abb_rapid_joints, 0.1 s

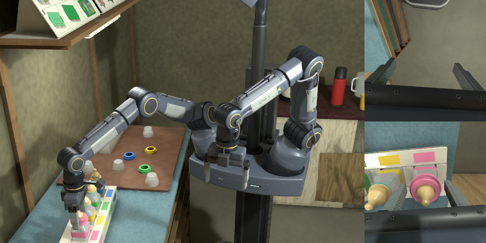R joints 12 58 -23 47 1 69 46, 608 -441 129, 0 0 -100, 94 34 0, 72. L joints -36 34 -6 89 -15 69 38, 445 15 279, 0 0 -100, 0 100 0, 110. Torso joints 563. Base. Camera 1516 304 988, -84 -34 -41, -37 93 -1
T_ROB_R: MoveAbsJ [12.0,57.6,-23.5,46.8,1.2,69.3,46.3], vmax, fine, tool0;
T_ROB_R: g_MoveTo 71.9;
T_ROB_L: MoveAbsJ [-36.0,33.8,-5.7,88.6,-15.0,69.0,37.8], vmax, fine, tool0;
T_ROB_L: g_MoveTo 110.0;
Set_torso [563.0];
Set_base [0.0,0.0,0.0];

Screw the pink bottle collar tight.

T_ROB_R: MoveAbsJ [13.8,57.0,-18.7,46.8,-3.2,69.4,22.0], vmax, fine, tool0;
